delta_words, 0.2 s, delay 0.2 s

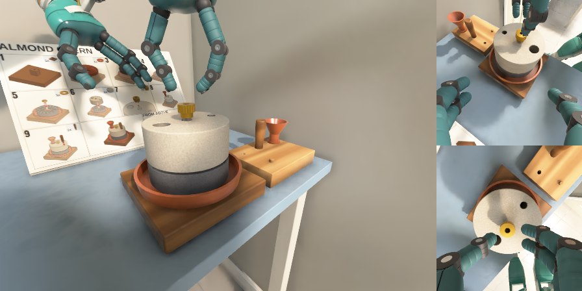R -46 14 292, 0 100 0, 99 0 -17, 34, tips 0 -26 146, 12 24 146, -12 25 147. L -181 15 362, 60 77 -22, -32 -2 -95, 108, tips 0 63 146, 12 -62 147, -12 -61 147. Base. Head 8 22. Camera 1006, 0 37 93, 100 0 0

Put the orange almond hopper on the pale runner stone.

R right 79 up 35 near 20 tipaway 0 open 1t500499500i500500500m500500500 L right 71 down 9 away 15 tipnear 2 ccw 13 tipleft 7 close 27t500489500i500518500m500519500 B500500500
